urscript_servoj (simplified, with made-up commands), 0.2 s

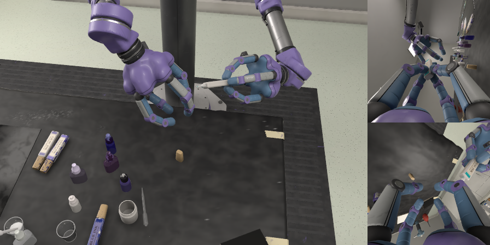R joints 30 6 84 73 -117 6, 704 -183 179, 28 46 -84, 69 52 51, 48, tips 0 -34 179, 33 0 179, 0 34 179, -34 0 179. L joints 22 -3 50 139 -97 -39, 642 -24 173, 24 -92 32, -63 -40 -67, 16, tips 0 17 178, 13 0 178, 0 -19 179, -15 0 178. Camera 1314 -328 894, -61 16 -78, 26 97 0
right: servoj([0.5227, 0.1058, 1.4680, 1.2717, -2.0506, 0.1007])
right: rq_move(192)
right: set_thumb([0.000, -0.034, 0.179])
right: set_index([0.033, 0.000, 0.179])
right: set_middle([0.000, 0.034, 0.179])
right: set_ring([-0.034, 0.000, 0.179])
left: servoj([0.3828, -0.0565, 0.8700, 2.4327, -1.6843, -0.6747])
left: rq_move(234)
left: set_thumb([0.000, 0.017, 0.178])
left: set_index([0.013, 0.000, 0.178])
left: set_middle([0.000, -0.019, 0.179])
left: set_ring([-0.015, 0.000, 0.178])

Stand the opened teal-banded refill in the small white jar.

right: servoj([0.4480, 0.1881, 1.5886, 1.4479, -1.9573, 0.0955])
right: rq_move(193)
right: set_index([0.034, 0.000, 0.178])
right: set_ring([-0.034, 0.000, 0.178])
left: servoj([0.3825, -0.0570, 0.8702, 2.4327, -1.6833, -0.6754])
left: rq_move(253)
left: set_thumb([-0.002, -0.012, 0.158])
left: set_index([-0.028, -0.001, 0.143])
left: set_middle([-0.001, 0.027, 0.142])
left: set_ring([0.029, -0.001, 0.140])
